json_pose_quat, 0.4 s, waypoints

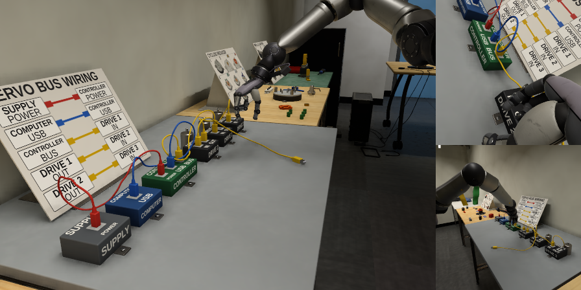R 453 -376 951, -2 18 -98, 100 8 -1, 21, tips 13 16 104, 13 63 105, 6 37 63, -8 34 56. Base. Camera 735 637 1209, -18 -93 -31, -98 19 0
{"arm": {"position": [0.453, -0.376, 0.951], "rotation": [0.072, -0.677, -0.730, -0.059], "gripper": 0.021, "thumb": [0.013, 0.016, 0.104], "index": [0.013, 0.063, 0.105], "middle": [0.006, 0.037, 0.063], "ring": [-0.008, 0.034, 0.056]}, "base": [0.000, 0.000, 0.000]}

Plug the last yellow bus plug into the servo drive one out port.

{"arm": {"position": [0.387, -0.378, 0.924], "rotation": [0.215, -0.575, -0.774, -0.156], "gripper": 0.022, "middle": [0.005, 0.037, 0.062], "ring": [-0.008, 0.034, 0.055]}}
